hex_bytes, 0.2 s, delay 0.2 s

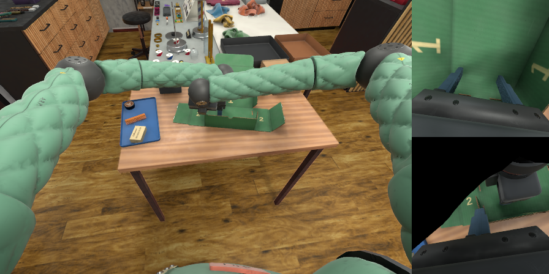R -5 582 639, 6 86 51, 99 1 -12, 0. L 71 653 698, 0 100 0, -15 0 -99, 76. Head -5 50. Camera 668, 0 77 64, 100 0 0

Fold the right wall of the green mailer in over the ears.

7FF7FC7FF8018007FFFFF7B077B5F47FD7FD7DB4DC800800
